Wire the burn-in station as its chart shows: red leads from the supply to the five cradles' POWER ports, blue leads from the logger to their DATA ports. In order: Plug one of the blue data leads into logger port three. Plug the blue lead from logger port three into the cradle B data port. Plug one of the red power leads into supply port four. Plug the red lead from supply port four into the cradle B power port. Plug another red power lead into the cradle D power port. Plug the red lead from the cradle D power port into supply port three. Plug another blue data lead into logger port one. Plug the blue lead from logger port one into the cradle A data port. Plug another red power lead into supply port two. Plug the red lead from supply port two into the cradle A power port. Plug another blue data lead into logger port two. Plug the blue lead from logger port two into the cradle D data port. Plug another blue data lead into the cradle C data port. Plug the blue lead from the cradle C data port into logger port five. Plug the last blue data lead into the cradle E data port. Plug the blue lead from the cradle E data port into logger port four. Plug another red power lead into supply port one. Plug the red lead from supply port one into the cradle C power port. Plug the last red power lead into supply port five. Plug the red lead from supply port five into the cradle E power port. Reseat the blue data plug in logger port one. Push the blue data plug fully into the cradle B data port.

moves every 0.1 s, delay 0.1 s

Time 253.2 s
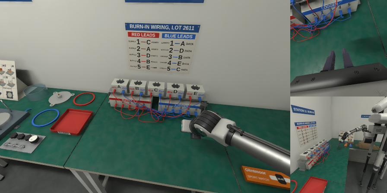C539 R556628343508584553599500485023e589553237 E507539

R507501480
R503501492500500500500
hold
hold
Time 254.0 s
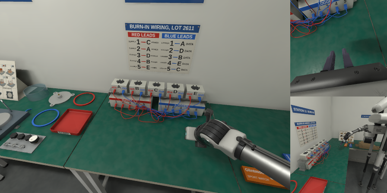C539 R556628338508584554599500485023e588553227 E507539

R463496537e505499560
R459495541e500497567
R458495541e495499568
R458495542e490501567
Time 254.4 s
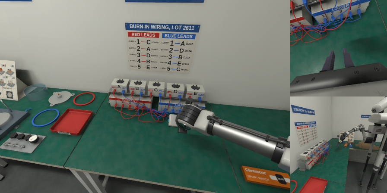C539 R541626354508584554599500485026e590552250 E507539

R458495542e485502565
R458495542e481501561
R458495542e477500557
R459495542e473504555
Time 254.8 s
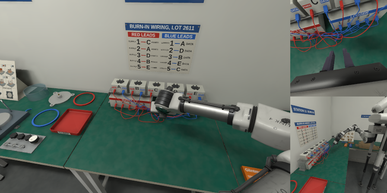C539 R525625369509584554599499485026e584553278 E507539

R460496543e471505551
R460497544500500501500e468506548
R461497545e465506545
R464498546e463507542
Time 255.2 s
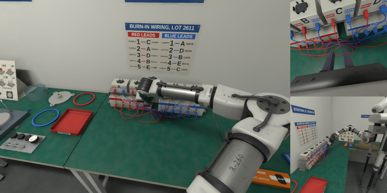C539 R506623390508584553599500485026e571555300 E507539

R469499547e464509537
R481503544e470512529
R493505539e478513520
R501506532e485510513
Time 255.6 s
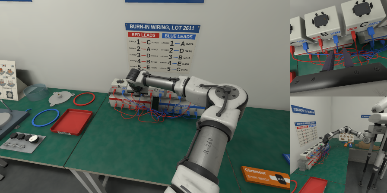C539 R495623409508584553599500485026e556559316 E507539

R504505524e490509509
R503503513
R502501504
hold
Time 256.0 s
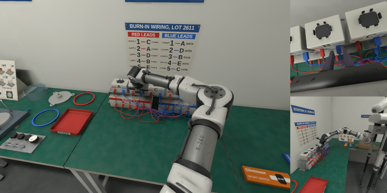C539 R496625418508584554599500485026e551562320 E507539

hold
R501505504
R502510508500500499500
R501512507
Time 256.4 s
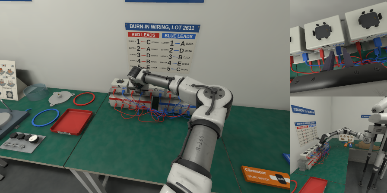C539 R496626419508584554599500485026e551563321 E507539

R501510505
R501507502
hold
R500500500
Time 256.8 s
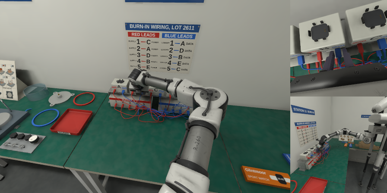C539 R497629420509584554599499485026e550566322 E507539

hold
R500499500500500500474
hold
hold
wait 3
